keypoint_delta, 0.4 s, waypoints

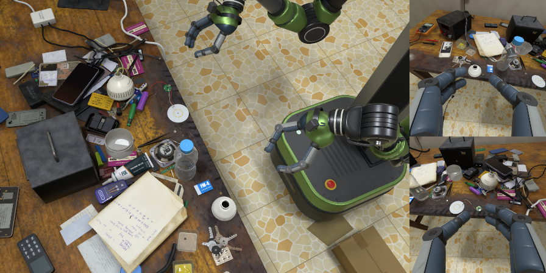R 33 921 775, -69 59 -42, -52 0 85, 25, tips 0 -22 145, 12 20 147, -12 20 147. L 229 873 414, -72 57 -39, -48 0 88, 40, tips 0 29 146, 12 -28 147, -12 -28 147. Camera 1060, 6 88 47, 100 -7 0

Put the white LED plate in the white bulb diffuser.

R439552505575505453541505432t500500500i500500500m500500500 L500500500497500504501500497t500500500i500500500m500500500
